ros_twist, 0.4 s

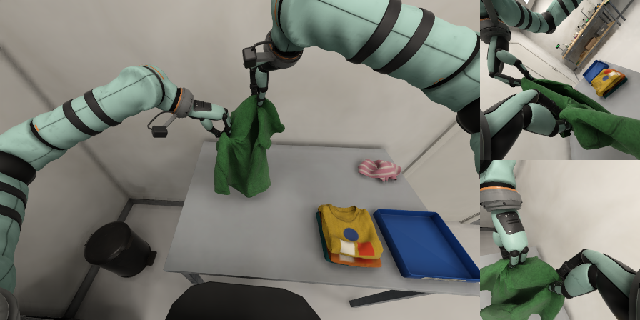R 484 -5 464, 0 -1 -100, 92 39 0, 0, tips 14 32 105, 19 43 106, 3 41 106. L 464 81 372, 18 -25 -95, -19 94 -29, 0, tips 15 -34 105, 16 -47 105, 3 -38 104. Base. Camera 96 7 672, 68 6 -73, 8 -100 0

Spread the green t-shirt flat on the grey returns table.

right_twist: {linear: {x: 0.000, y: 0.000, z: 0.000}, angular: {x: 0.00, y: 0.00, z: 0.00}}
right_gripper: {position: 0.000}
right_thumb: {thumb_x: 0.000, thumb_y: 0.000, thumb_z: 0.000}
right_index: {index_x: 0.000, index_y: 0.000, index_z: 0.000}
right_middle: {middle_x: 0.000, middle_y: 0.000, middle_z: 0.000}
left_twist: {linear: {x: 0.000, y: 0.000, z: 0.000}, angular: {x: 0.00, y: 0.00, z: 0.00}}
left_gripper: {position: 0.022}
left_thumb: {thumb_x: -0.005, thumb_y: 0.085, thumb_z: 0.018}
left_index: {index_x: 0.002, index_y: -0.067, index_z: 0.011}
left_middle: {middle_x: -0.001, middle_y: -0.067, middle_z: 0.010}
cmd_vel: {linear: {x: 0.000, y: 0.000}, angular: {z: 0.000}}
